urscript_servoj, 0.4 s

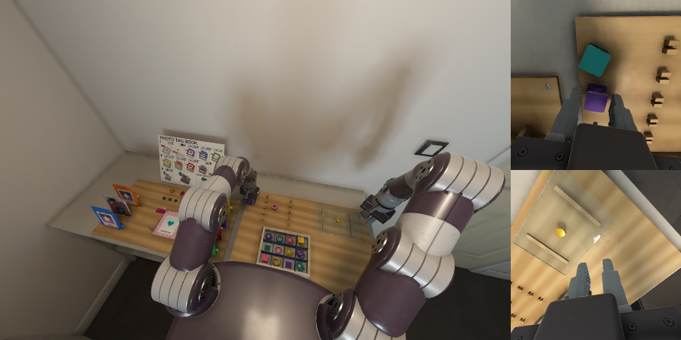R joints 25 49 -8 108 0 31 14, 443 -367 1025, 1 0 -100, -64 -77 0, 20. L joints -4 58 33 57 0 31 -8, 527 158 869, 1 0 -100, -20 -98 0, 39. Torso joints 837. Base. Camera 21 16 1712, 65 14 -74, 21 -98 0
servoj([0.4368, 0.8479, -0.1387, 1.8880, 0.0051, 0.5371, 0.2515]) # right
rq_move(202) # right
servoj([-0.0654, 1.0129, 0.5828, 0.9957, -0.0002, 0.5385, -0.1364]) # left
rq_move(149) # left
set_torso([0.837])
set_base([0.000, 0.000, 0.0000])

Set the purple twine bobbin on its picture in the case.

servoj([0.4367, 0.8485, -0.1389, 1.8872, 0.0050, 0.5378, 0.2517]) # right
servoj([-0.0675, 1.0125, 0.5825, 0.9957, -0.0016, 0.5397, -0.1333]) # left
rq_move(255) # left
set_base([0.000, 0.000, 0.0004])
